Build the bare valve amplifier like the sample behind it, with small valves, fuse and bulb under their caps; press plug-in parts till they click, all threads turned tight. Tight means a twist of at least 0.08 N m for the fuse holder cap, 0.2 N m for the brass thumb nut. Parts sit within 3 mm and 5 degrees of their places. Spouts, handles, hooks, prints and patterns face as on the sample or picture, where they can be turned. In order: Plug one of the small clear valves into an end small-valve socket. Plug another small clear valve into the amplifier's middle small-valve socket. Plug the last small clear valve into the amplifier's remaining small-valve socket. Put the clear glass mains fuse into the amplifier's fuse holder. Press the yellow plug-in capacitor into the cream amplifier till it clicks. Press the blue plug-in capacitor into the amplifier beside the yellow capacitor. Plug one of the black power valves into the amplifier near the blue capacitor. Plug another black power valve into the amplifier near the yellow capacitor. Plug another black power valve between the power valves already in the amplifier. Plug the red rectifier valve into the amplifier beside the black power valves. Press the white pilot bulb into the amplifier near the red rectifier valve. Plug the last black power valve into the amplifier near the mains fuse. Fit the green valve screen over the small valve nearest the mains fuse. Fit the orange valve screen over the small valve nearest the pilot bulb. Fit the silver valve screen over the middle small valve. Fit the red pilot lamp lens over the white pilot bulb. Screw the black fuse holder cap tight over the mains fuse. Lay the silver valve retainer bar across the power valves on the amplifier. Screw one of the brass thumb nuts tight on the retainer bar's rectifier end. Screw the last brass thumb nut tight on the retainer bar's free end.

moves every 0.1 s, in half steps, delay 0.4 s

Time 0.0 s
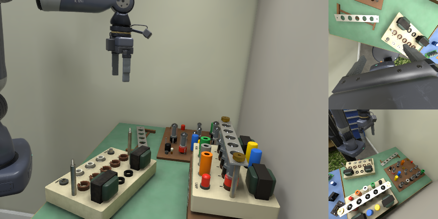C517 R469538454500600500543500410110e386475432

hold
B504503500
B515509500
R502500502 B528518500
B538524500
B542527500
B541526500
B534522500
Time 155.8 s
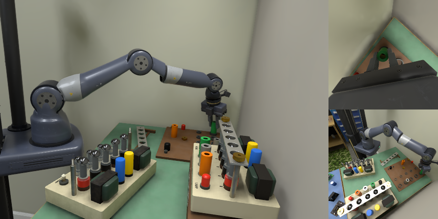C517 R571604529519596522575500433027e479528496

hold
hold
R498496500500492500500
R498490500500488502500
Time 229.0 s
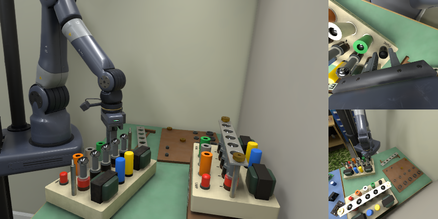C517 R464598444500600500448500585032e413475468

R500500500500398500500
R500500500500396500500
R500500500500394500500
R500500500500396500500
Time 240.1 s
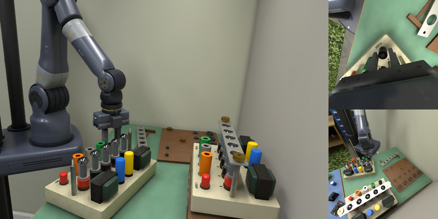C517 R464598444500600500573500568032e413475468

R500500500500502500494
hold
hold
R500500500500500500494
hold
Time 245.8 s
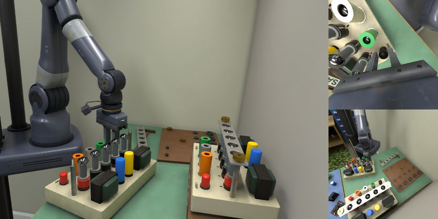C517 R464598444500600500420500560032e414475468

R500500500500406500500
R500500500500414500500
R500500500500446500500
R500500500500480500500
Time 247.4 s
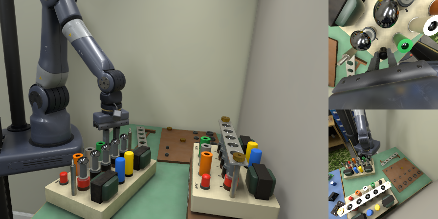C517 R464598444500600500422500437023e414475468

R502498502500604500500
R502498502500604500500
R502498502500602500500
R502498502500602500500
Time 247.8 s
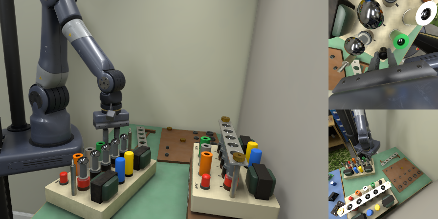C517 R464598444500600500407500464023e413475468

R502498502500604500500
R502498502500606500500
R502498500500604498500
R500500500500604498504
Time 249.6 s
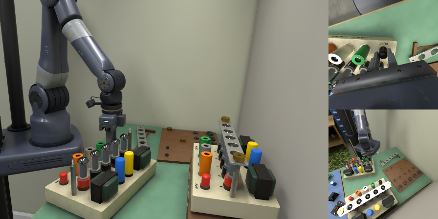C517 R464598444500600500514500599024e414475468

hold
hold
hold
hold
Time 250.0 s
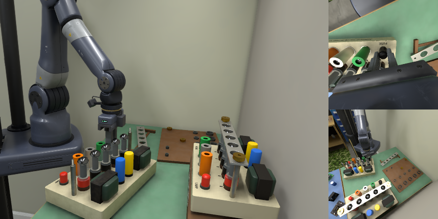C517 R464598444500600500519500598024e413475468

hold
R500494500
R500474500
R500452502
R503444506
R508446517500498500500
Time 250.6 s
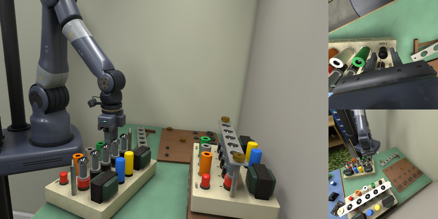C517 R464598444500600500520500598040e414475468

R518466545500480500500
R530488573500458500500
R533504581502436502500
R532510579502418502500
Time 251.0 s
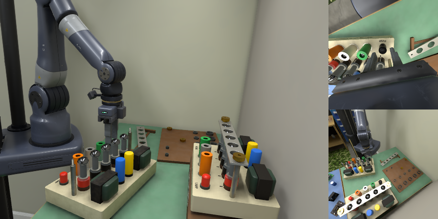C517 R464590444500600500520500598040e407474472

R532514577502410500500
R532516577500410498500
R530516575500412498500
R530518575502410500500
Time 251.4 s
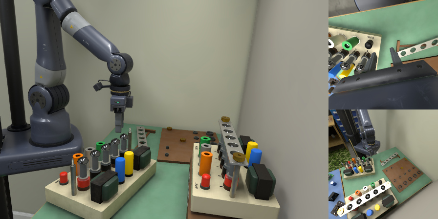C517 R470586458500600500492500600040e405474474

R530522575502410500500
R530524573502412500500
R532528575502414500500
R530536573500422500500
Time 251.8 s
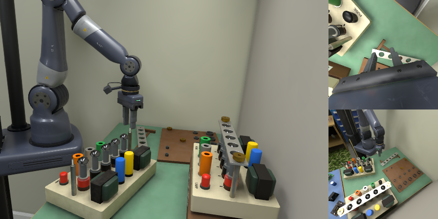C517 R476589475500600499432501573040e411475476

R523542556500446498500
R515540536502472498500
R506524517502490500500
R501508504
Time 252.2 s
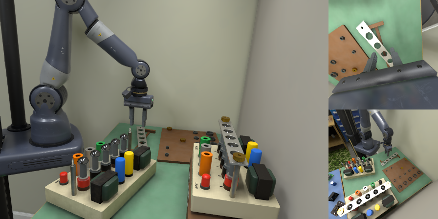C517 R483594492500600500401500514040e422477480

hold
hold
hold
R500500500
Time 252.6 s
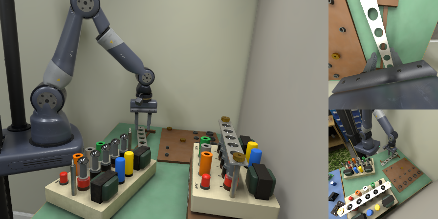C517 R487602501500600500401500487040e431480485

R500500500500500500510
hold
hold
hold
R498508498
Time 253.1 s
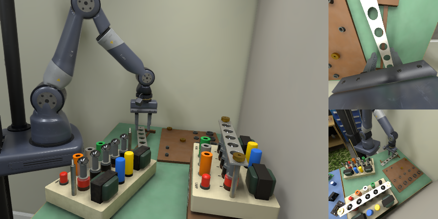C517 R487602501500600500401500487040e431480485

R499522494
R497534494
R497540495
R498538498
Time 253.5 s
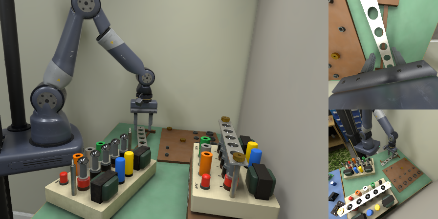C517 R487602501500600500401500487050e431480485

R500530498
R500520498
hold
hold
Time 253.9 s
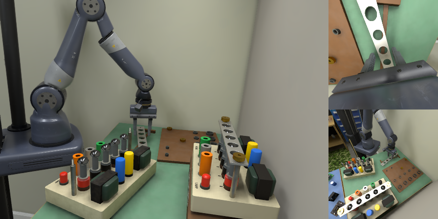C517 R486609500500600500401500487050e436483486

hold
R498500500
R498500500500502500460
R498500500500502500460
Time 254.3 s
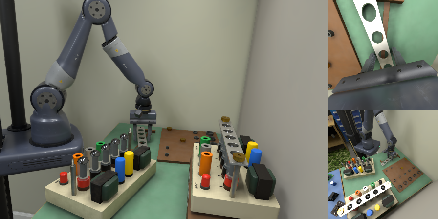C517 R487614500500600500401500487050e440485487

R500498500500500500460
R500498500500500500490
R500500498500500500490
R498500498500500500490
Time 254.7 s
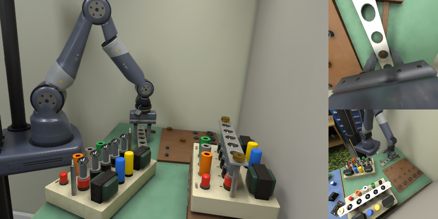C517 R486614500500600500401500488039e440485487

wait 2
R500496500
R500478500
R500456498
R499428496
R497408492500504500500
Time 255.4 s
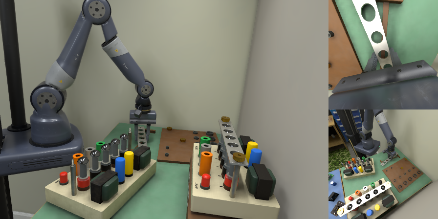C517 R486614500500600500401500488037e440485487

R495400479500508500500
R490400466500512500500
R489410450500516500500
R485420435500520500500
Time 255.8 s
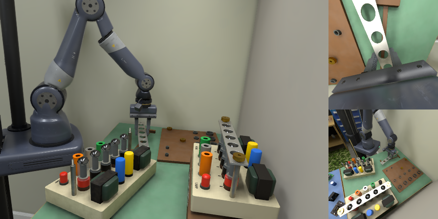C517 R486605499500600500401500488037e433481485

R481440419500520500500
R478456408500520500500
R477476402500520502500
R474488397498520502500
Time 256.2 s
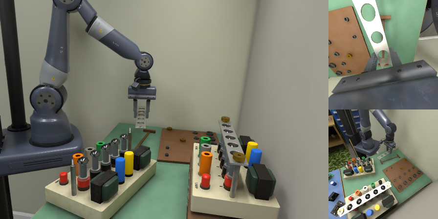C517 R485583492500600500400500497037e416475479

R474498395498520500500
R474500394498520500500
R476500396498520502500
R476500396498520502500
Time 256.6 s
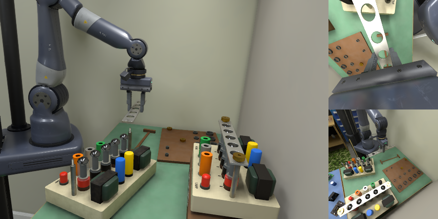C517 R480573473500600501401500512037e405474475

R476502396498520500500
R476504396498520500500
R478506396498516502500
R478512396500512502500
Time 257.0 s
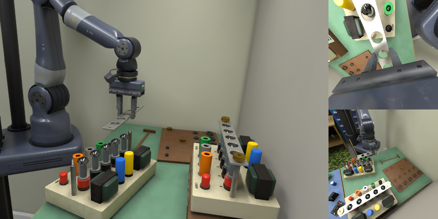C517 R474572450500600501404500528037e403474474

R481518417500506500500
R486520440498502500500
R494514469
hold
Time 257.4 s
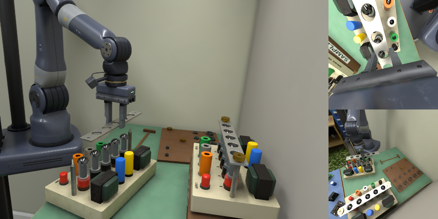C517 R469572427500600501409500541037e406474470

hold
hold
R500510500500502500500
R498518500
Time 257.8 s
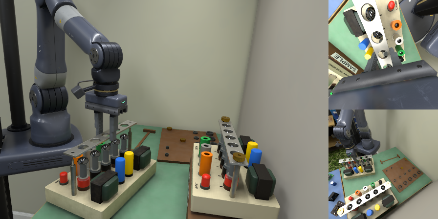C517 R466576414500600501410500544037e411475464

R498518500
R500514500
R500514502
R500512502
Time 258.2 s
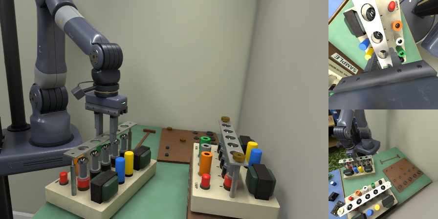C517 R466577414500600500410500544037e411475463

R500512500
R500512500
hold
hold
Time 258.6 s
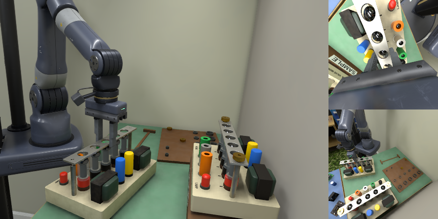C517 R466581414500600500410500544037e413476462

R500500500
hold
R500500500500500500510
R500500500500500500509
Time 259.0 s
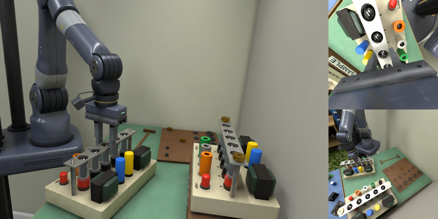C517 R466583414500600500410500544037e414476461

hold
hold
hold
hold
R500496502
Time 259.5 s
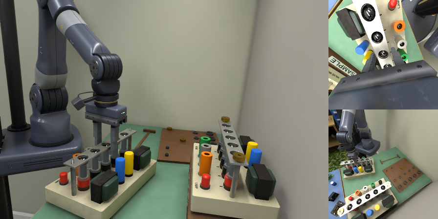C517 R466583413500600500410500544046e414476461

R502474502
R505452509
R515446536500494500500
R527456566500488500500
R536476588500478500500
R540496594500468500500
R541510597502458500500
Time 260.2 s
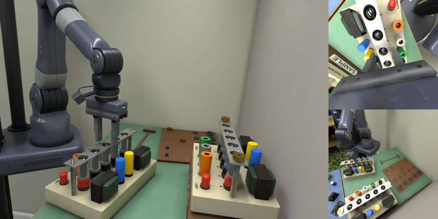C517 R466578414500600500410500544046e412475463

R541518598502450500500
R543522599502446500500
R543522599500446500500
R541524597500446498500
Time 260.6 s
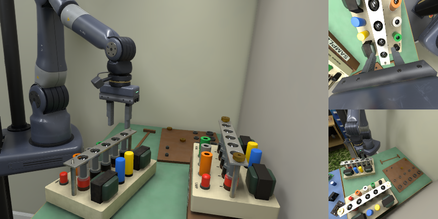C517 R473572432500600499404500529046e408474470

R541524597502444498500
R542522595502444500500
R543524597502446500500
R543524597502446500500
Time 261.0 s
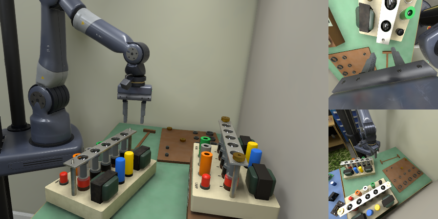C517 R483576454499600499400499491046e412475472

R543524597502446498500
R543522597502446498500
R543522599500444500500
R543524597500444500500
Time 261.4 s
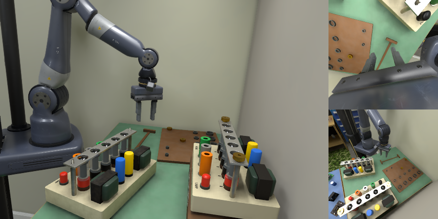C517 R492581475499600499413499451046e420476476

R542524595502446498500
R542524595502450498500
R542528595502454500500
R542534593502462500500
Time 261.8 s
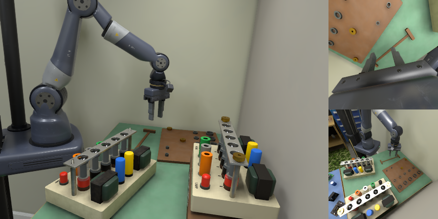C517 R501586497500600499440499420046e432480483

R539540586500472500500
R527544564500484498500
R519542541502492498500
R510524517
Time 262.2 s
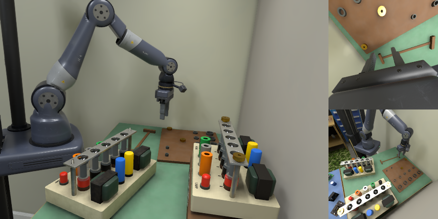C517 R510592518500600500474500403046e443487493

R501508504
hold
hold
hold
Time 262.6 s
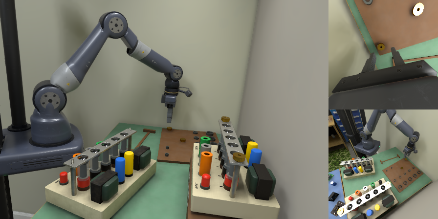C517 R517602533500600500489500401046e452496502

hold
hold
R498496498
hold
hold
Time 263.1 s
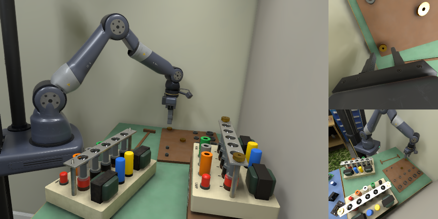C517 R517603534500600500489500401046e453497502

hold
R498522498500500500492
R500544498
R500546498
R498536498
R498520500
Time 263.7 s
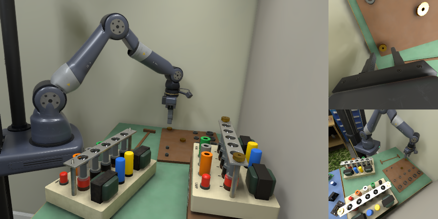C517 R517602534500600500489500401046e453497502

hold
hold
R498498498
R498498498500500500494
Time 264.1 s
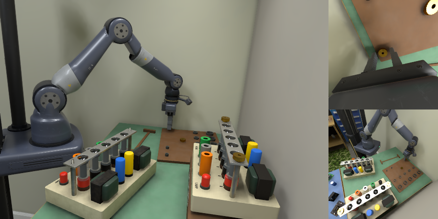C517 R517611534500600500489500401038e456501504

hold
R500498500500500500494
hold
R498500498500500500494
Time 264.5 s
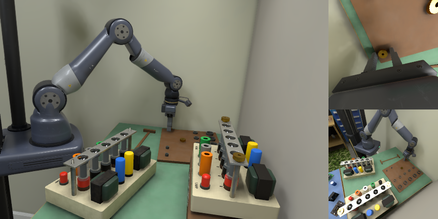C517 R517613534500600500489500401038e457501504

hold
R498498498500500500494
hold
hold
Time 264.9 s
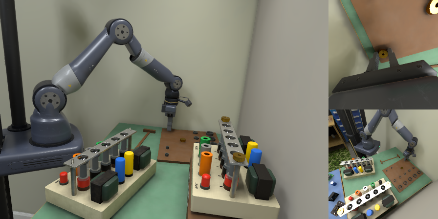C517 R517612534500600500489500401025e457501504

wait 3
R498496498
R498478498
R497454495
R489430476500498500500
R479420451500494500500
R468428427500488500500
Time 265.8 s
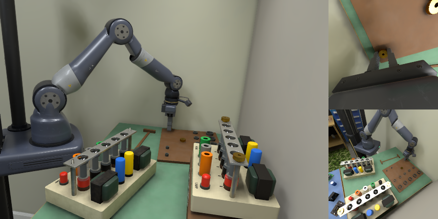C517 R517612534500600500489500401025e456501504

R459446414500482500500
R456458405500476500500
R455464401500470500500
R455470399498464502500
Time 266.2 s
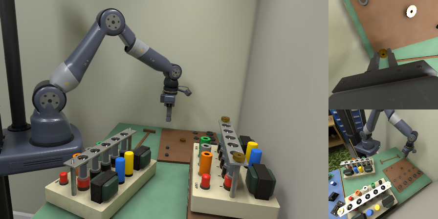C517 R514597526500600500492500400025e449493499

R455474399498460502500
R455476399498458500500
R455474401498460500500
R453474401498460502500
